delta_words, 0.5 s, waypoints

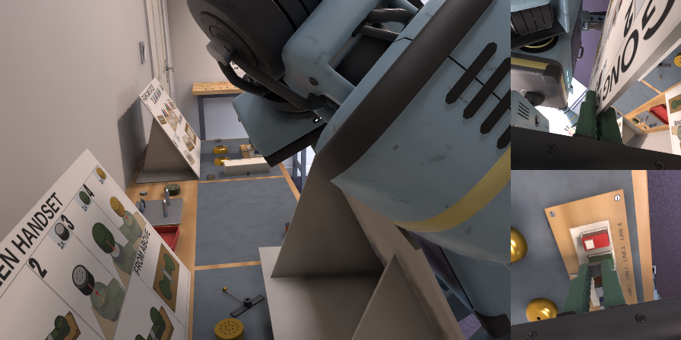R -15 409 1437, -2 100 -1, 99 2 12, 15. L 72 124 393, 30 65 69, -87 48 -7, 3. Base. Camera 460, -1 34 94, 100 3 0

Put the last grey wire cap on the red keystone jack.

R right 1 away 1 tipaway 0 open 15 L up 1 away 1 tipnear 1 ccw 1 close 3 B500500500
